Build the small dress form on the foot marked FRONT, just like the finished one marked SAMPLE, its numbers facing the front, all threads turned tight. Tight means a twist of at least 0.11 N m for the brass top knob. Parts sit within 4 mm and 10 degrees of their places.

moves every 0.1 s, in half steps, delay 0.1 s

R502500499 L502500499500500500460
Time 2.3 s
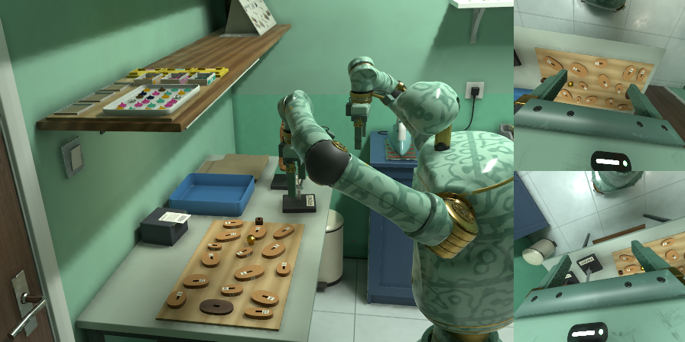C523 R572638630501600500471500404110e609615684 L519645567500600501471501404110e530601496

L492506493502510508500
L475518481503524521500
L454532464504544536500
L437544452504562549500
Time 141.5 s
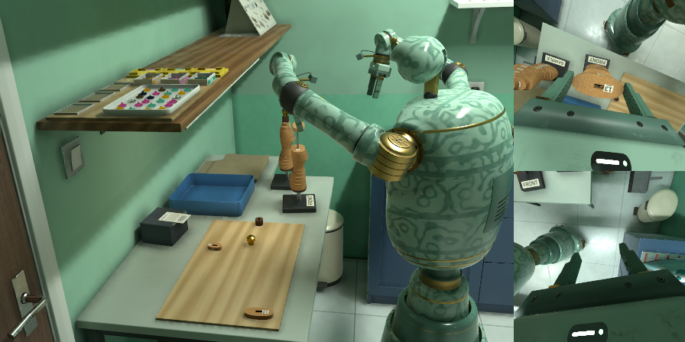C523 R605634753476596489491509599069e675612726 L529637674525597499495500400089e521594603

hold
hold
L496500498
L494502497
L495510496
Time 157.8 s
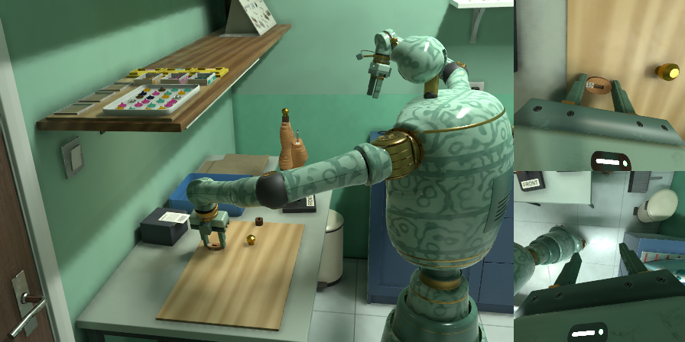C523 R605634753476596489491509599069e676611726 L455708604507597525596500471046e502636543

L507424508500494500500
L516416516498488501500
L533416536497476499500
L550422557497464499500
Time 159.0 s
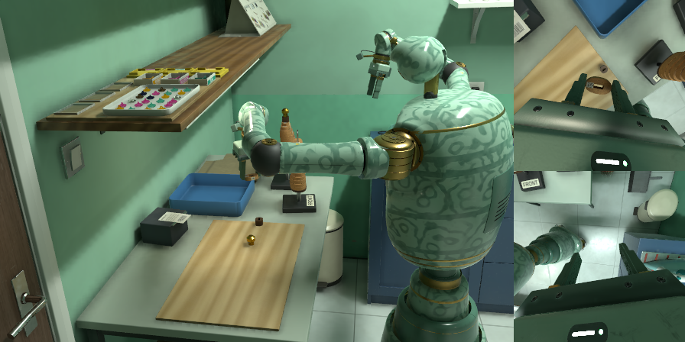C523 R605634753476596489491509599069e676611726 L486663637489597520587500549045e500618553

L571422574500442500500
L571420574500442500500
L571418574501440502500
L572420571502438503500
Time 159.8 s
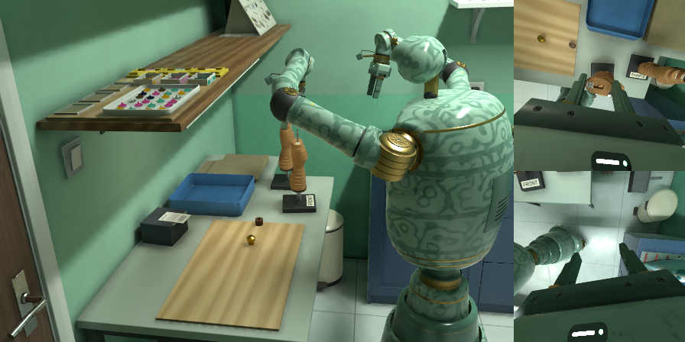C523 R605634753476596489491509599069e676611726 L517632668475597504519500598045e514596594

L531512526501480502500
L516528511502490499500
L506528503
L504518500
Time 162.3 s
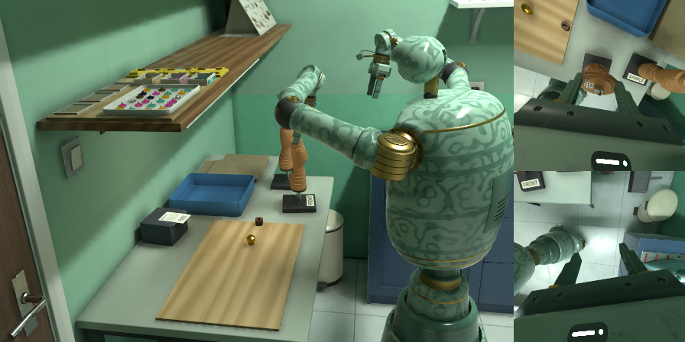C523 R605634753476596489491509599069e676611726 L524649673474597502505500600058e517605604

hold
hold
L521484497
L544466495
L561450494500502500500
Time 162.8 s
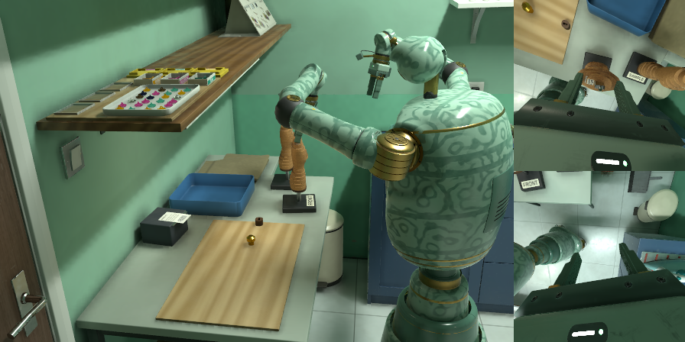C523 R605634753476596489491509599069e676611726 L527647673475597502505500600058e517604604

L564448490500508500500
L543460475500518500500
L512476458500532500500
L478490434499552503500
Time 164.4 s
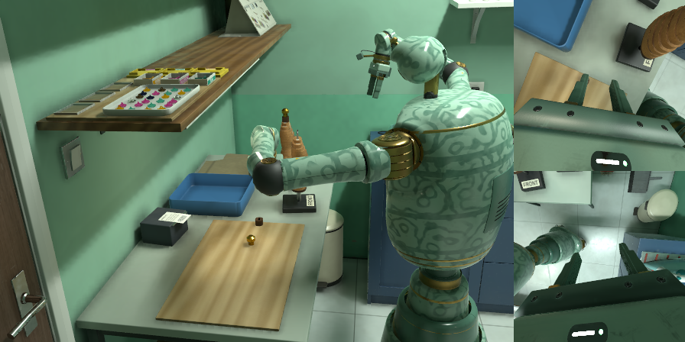C523 R605634753476596489491509599069e676611726 L496681642501590544600500499040e501629547

L467596491512528500500
L482578497507514500500
L495560499
L500534500502500499500
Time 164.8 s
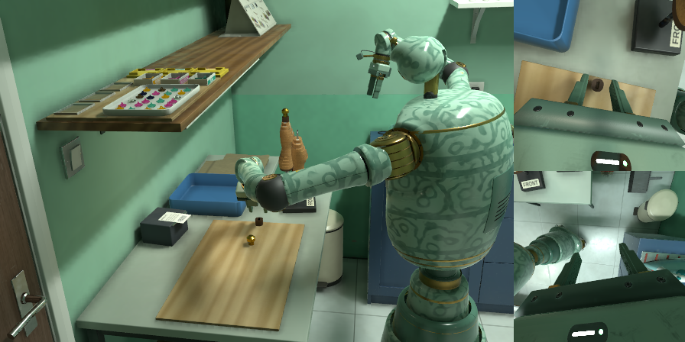C523 R605634753476596489491509599069e676611726 L489699641509587549598500482040e502639544

L500514500
L500502500500500500500
hold
hold
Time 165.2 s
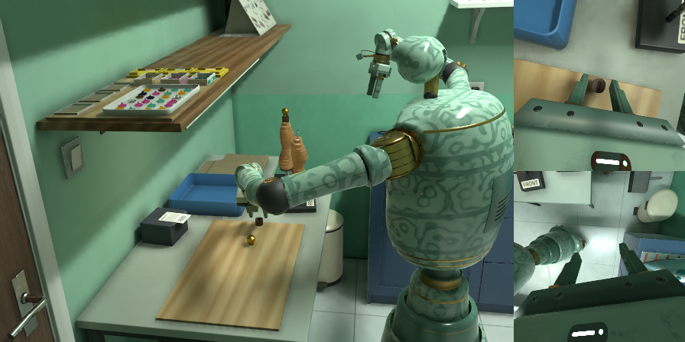C523 R605634753476596489491509599069e676611726 L489703641509586549598500482040e503641545

hold
L502514499
L502526499
L502526499
L500514500500500500483
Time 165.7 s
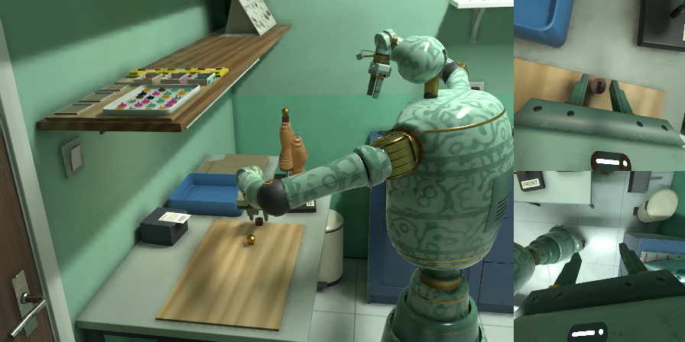C523 R605634753476596489491509599069e676611726 L489706641509587549598500482040e503643545

hold
hold
L502500499500500500495
L502496499
L500476500
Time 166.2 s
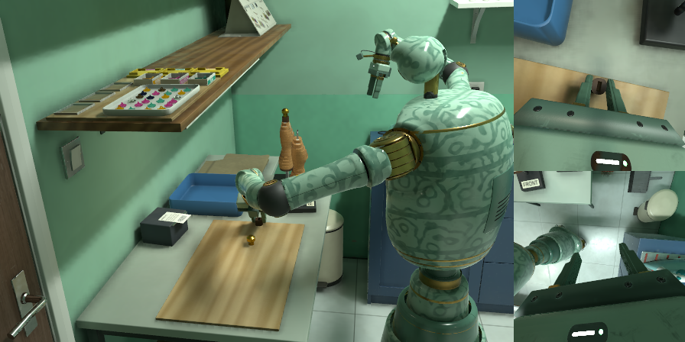C523 R605634753476596489491509599069e676611726 L489707641509587549598500482026e503644545

L500450500
L502426503
L508410509
L519396521
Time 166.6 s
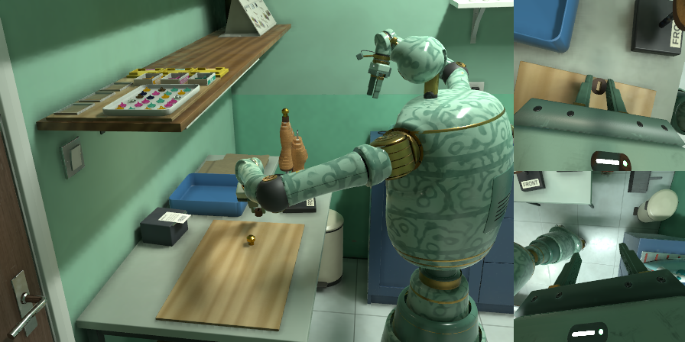C523 R605634753476596489491509599069e676611726 L490696641509587549598500482026e502640544

L528390532500498500500
L534390538
L538390540500496500500
L539390539500496500500
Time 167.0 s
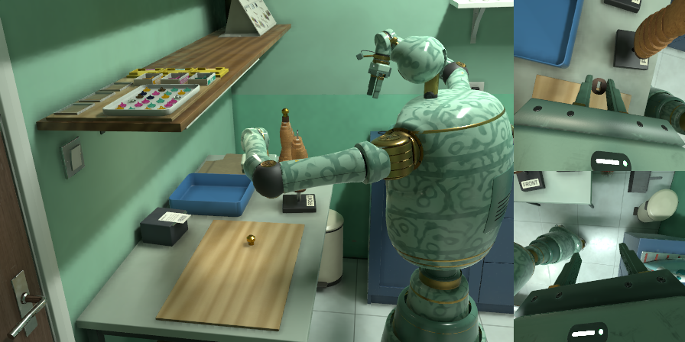C523 R605634753476596489491509599069e676611726 L496674648508587549599500483026e501631548

L540392541502496499500
L543392542502494499500
L546394543502494499500
L551400547503494501500
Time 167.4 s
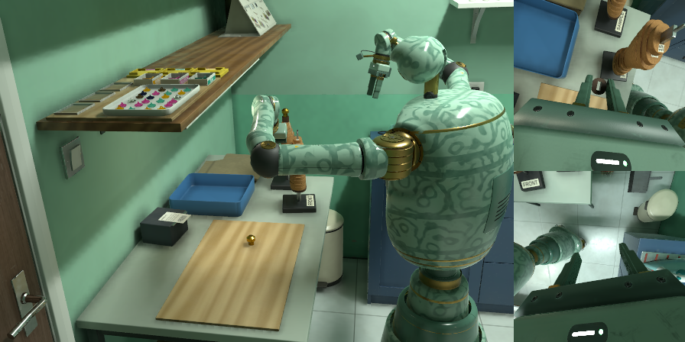C523 R605634753476596489491509599069e676611726 L504651656507586550599500487026e500621557

L556408553500494500500
L562418559500492500500
L567430563500492500500
L562460554500494500500
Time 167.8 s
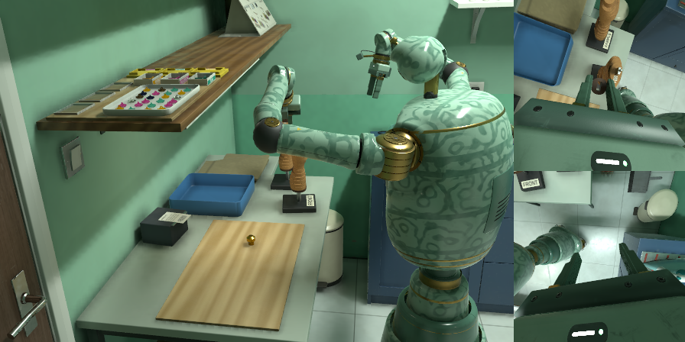C523 R605634753476596489491509599069e676611726 L517633667504586550600500492026e502610570

L548488542500496500500
L527516522
L511530507
L504528500
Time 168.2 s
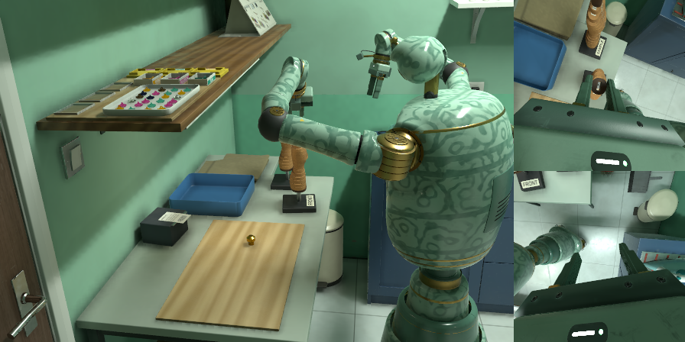C523 R605634753476596489491509599069e676611726 L525632675503587550600500495026e505606581

L503518498
L502508499
hold
L500500500
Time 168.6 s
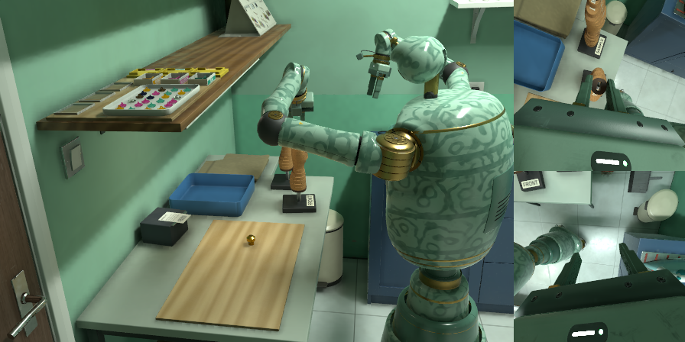C523 R605634753476596489491509599069e676611726 L526635675503586550600500494026e504608581

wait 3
L503502498
L506506499
L504514500
L502522499
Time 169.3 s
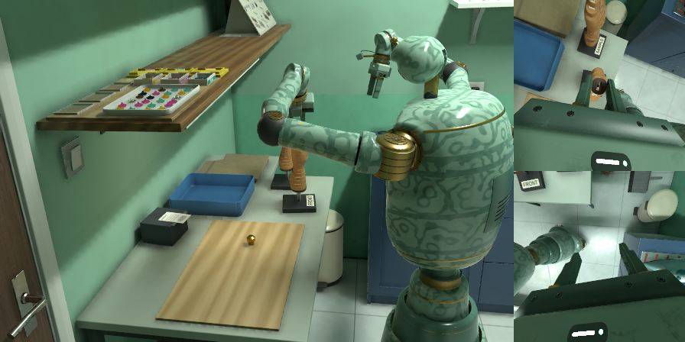C523 R605634753476596489491509599069e676611726 L526636675503586550600500494026e504609581

L501526497
L501526497
L500526500
L500524500500500500513
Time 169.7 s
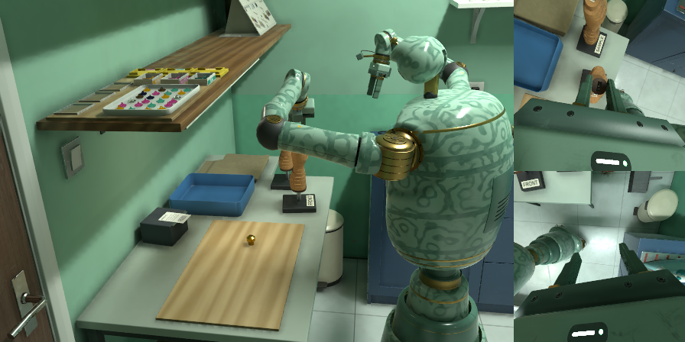C523 R605634753476596489491509599069e676611726 L526641675503586550600500494026e504612580

hold
hold
hold
hold
hold
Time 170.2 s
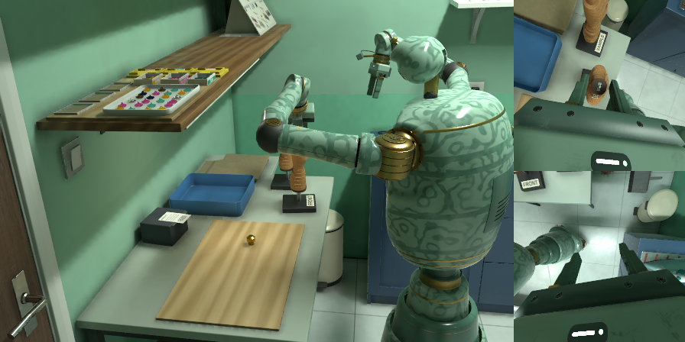C523 R605634753476596489491509599069e676611726 L526644675503586550600500494039e503613580

L498484478
L499466454
L496452435500496500500
L493452425498492501500
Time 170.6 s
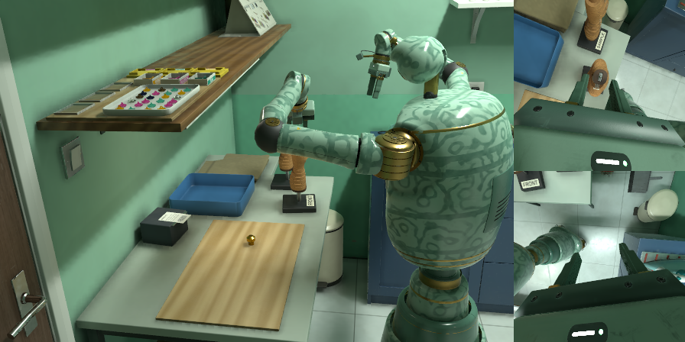C523 R605634753476596489491510599069e676611726 L526640669503586550600500495039e503612576

L483470427493480500500
L472496433488464500500
L457530430482442497500
L444554424478424494503
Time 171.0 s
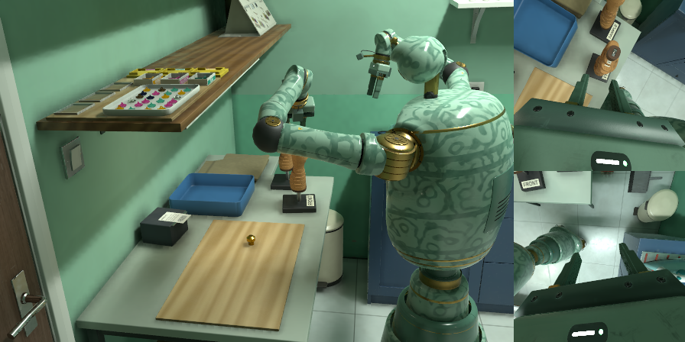C523 R605634753476596489491510599069e676611726 L521636655493589545599500514039e502607565

L436572419476414491500
L435580420479410487500
L436586422482408485500
L437588421484408484503
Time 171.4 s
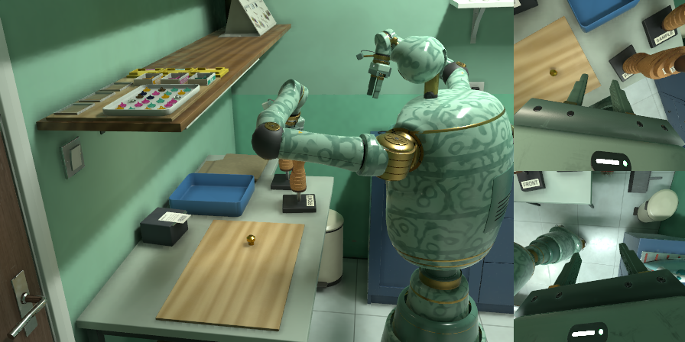C523 R605634753476596489491509599069e676611726 L508651638480595523572499569042e501609558

L439588420487408482500
L440588422491408480500
L441588423495408480500
L447588425499410482500
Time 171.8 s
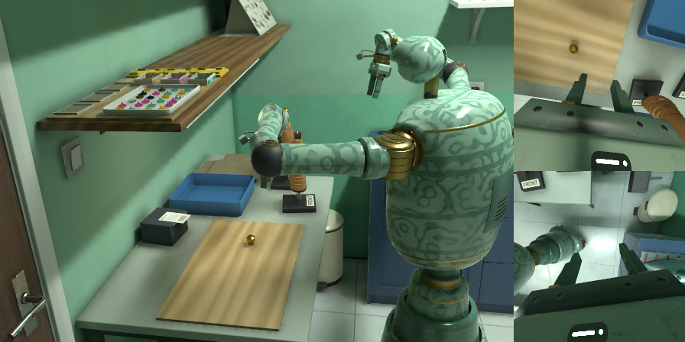C523 R605634753476596489491509599069e676611726 L495669622486599503514499599045e500618550

L451586429501414486500e509544448
L456582438504422486500e512540453
L467578452504440491500e510536466
L479572468501460495500
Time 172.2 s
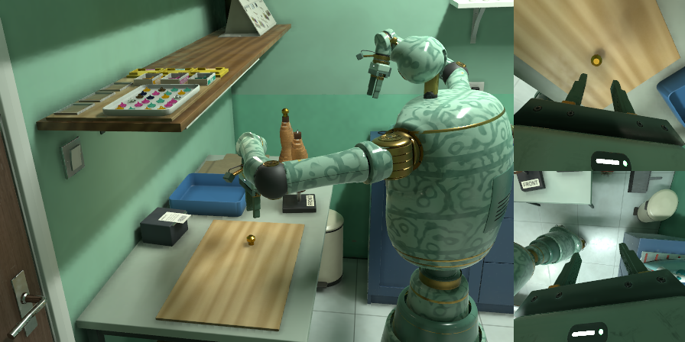C523 R605634753476596489491509599069e676611726 L485687609498600499455500589045e502628539

L491564484502480499500
L497554495
L501534497
L502514499
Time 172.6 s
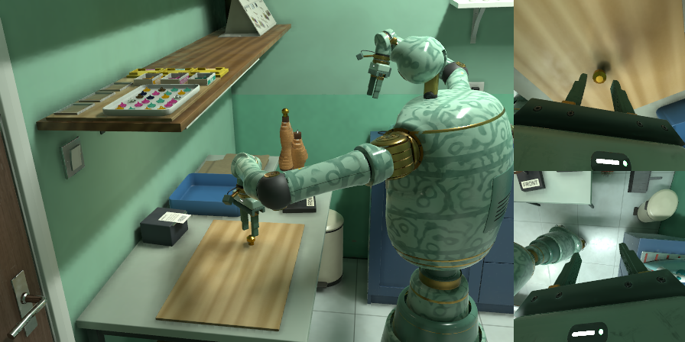C523 R605634753476596489491509599069e676611726 L483700606500600500444500583045e503634537

hold
hold
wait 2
L501508502
L501520502
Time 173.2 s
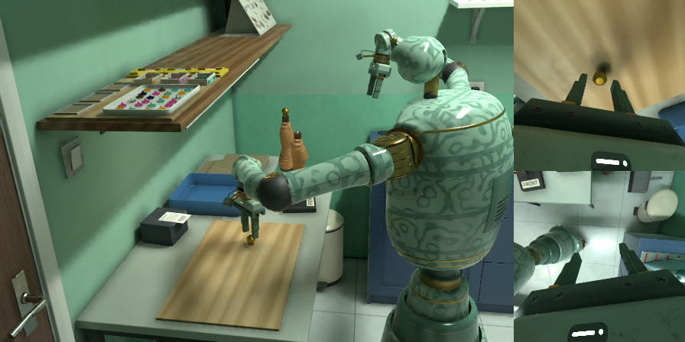C523 R605634753476596489491509599069e676611726 L483701606499600500444500583045e503635537

L500528500
L500528500
L502522499
L502514499500500500478
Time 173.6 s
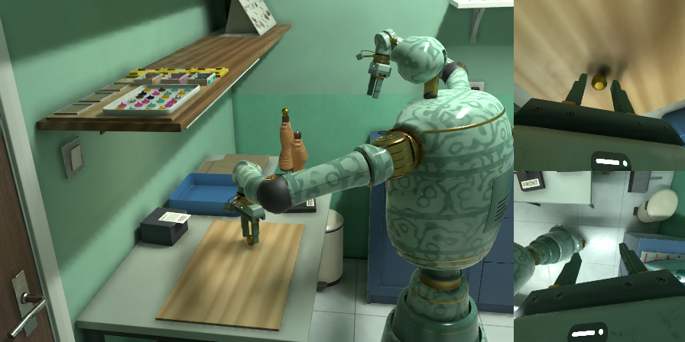C523 R605634753476596489491509599069e676611726 L483706606500600500444500583045e503637538

hold
hold
hold
L500496500500500500492
L500474500
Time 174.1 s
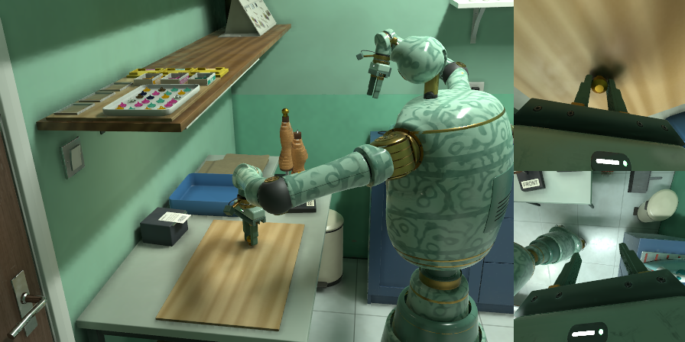C523 R605634753476596489491509599069e676611726 L483708606500600500444500583027e503638538

L501446502
L508424509501494497500
L517414520502488496500
L528410539504480495500
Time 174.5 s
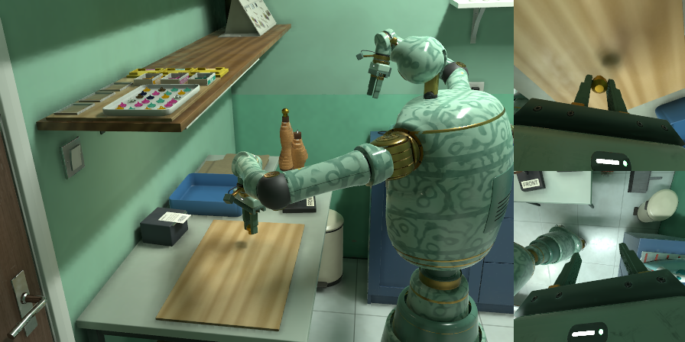C523 R605634753476596489491509599069e676611726 L484696607501600501442500581027e503634537

L539406558507472491500
L549406571507466491500
L552406576508464493500
L553406578506464494500
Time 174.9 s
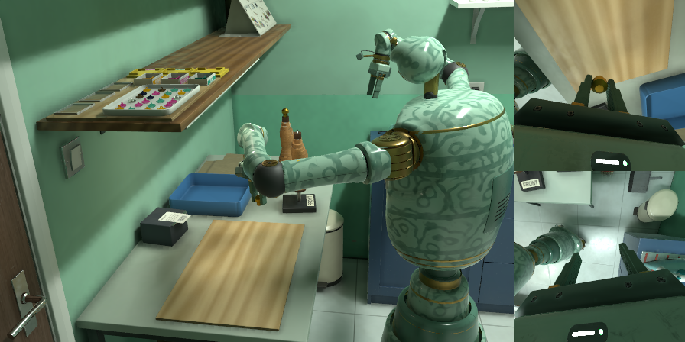C523 R605634753476596489491509599069e676611726 L492677620505600506426500568027e501629544

L553406578504466495500
L553406578502466499500
L551406579501466502500
L550404577498464501500
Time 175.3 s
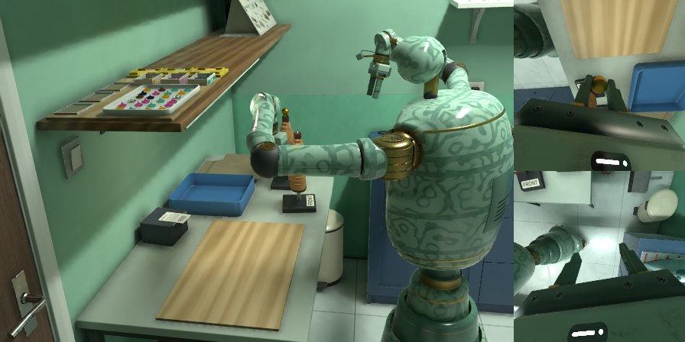C523 R605634753476596489491509599069e676611726 L503657636505599509412500547027e500622558

L548404578498464501500
L552406581497464502500
L554410584495464503500
L556420588494462501500
